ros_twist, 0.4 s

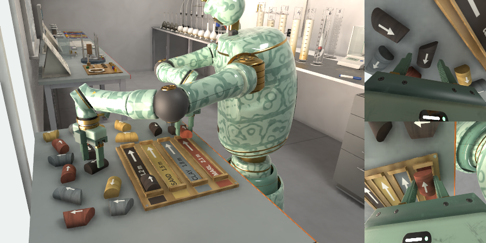R 309 125 59, 0 0 -100, -91 -41 0, 41. L 606 326 39, -1 1 -100, -81 59 1, 66. Base. Camera 319 1149 526, 0 -92 -39, -100 -1 2

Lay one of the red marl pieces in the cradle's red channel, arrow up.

right_twist: {linear: {x: 0.003, y: -0.009, z: -0.061}, angular: {x: 0.00, y: 0.00, z: -0.02}}
right_gripper: {position: 0.033}
left_twist: {linear: {x: -0.001, y: -0.001, z: -0.048}, angular: {x: 0.00, y: 0.00, z: 0.00}}
left_gripper: {position: 0.066}
cmd_vel: {linear: {x: 0.000, y: 0.000}, angular: {z: 0.000}}
